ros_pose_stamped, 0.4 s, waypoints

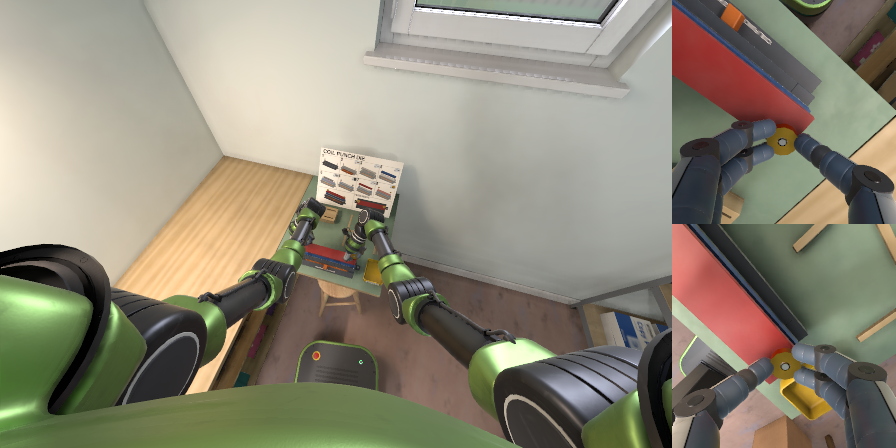R 529 -19 104, 0 -2 -100, 71 -70 2, 16, tips 0 -18 145, 12 16 146, -12 15 146. L 570 218 104, 0 -2 -100, -40 92 -1, 16, tips 0 18 144, 12 -16 146, -12 -15 145. Base. Head 7 57. Camera 105 10 1016, 54 7 -84, 12 -99 0
right_pose: {position: {x: 0.5291, y: -0.0187, z: 0.1037}, orientation: {x: 0.922, y: 0.387, z: -0.004, w: 0.012}}
right_gripper: {position: 0.0160}
right_thumb: {thumb_x: 0.0000, thumb_y: -0.0178, thumb_z: 0.1447}
right_index: {index_x: 0.0115, index_y: 0.0155, index_z: 0.1459}
right_middle: {middle_x: -0.0115, middle_y: 0.0151, middle_z: 0.1457}
left_pose: {position: {x: 0.5699, y: 0.2185, z: 0.1041}, orientation: {x: 0.203, y: -0.979, z: 0.008, w: 0.004}}
left_gripper: {position: 0.0158}
left_thumb: {thumb_x: 0.0000, thumb_y: 0.0175, thumb_z: 0.1444}
left_index: {index_x: 0.0115, index_y: -0.0156, index_z: 0.1455}
left_middle: {middle_x: -0.0115, middle_y: -0.0152, middle_z: 0.1455}
base: {forward: 0.0000, left: 0.0000, turn_left: 0.000}
head: {pan: 0.124, tilt: 0.996}

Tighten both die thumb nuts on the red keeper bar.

right_pose: {position: {x: 0.5302, y: -0.0167, z: 0.1050}, orientation: {x: 1.000, y: -0.007, z: -0.003, w: 0.001}}
right_gripper: {position: 0.0012}
right_thumb: {thumb_x: 0.0000, thumb_y: -0.0003, thumb_z: 0.1372}
right_index: {index_x: 0.0115, index_y: 0.0013, index_z: 0.1408}
right_middle: {middle_x: -0.0115, middle_y: 0.0045, middle_z: 0.1417}
left_pose: {position: {x: 0.5693, y: 0.2192, z: 0.1053}, orientation: {x: -0.199, y: -0.980, z: 0.000, w: 0.002}}
left_gripper: {position: 0.0009}
left_thumb: {thumb_x: 0.0000, thumb_y: -0.0034, thumb_z: 0.1354}
left_index: {index_x: 0.0115, index_y: 0.0008, index_z: 0.1386}
left_middle: {middle_x: -0.0115, middle_y: -0.0003, middle_z: 0.1396}
base: {forward: 0.0001, left: -0.0001, turn_left: -0.001}
